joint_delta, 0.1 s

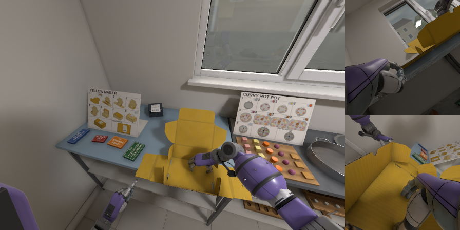R joints 55 23 -50 73 75 -65 -65, 470 -44 797, 1 2 -100, 1 100 2, 65, tips 9 6 123, 21 85 125, 4 86 125, -12 86 122. L joints -2 2 28 64 140 -61 -143, 321 285 718, 81 -14 -57, -56 10 -82, 0, tips 33 -78 94, 29 -110 121, 6 -40 64, -10 -38 59. Torso joints 488. Base. Camera 139 21 1394, 78 19 -60, 24 -97 0

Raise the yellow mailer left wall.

R493497500484507504486485t506504501i500500500m500500500r500500500 L499500498504498506505500i500501500m500500500r500501500 B500500500
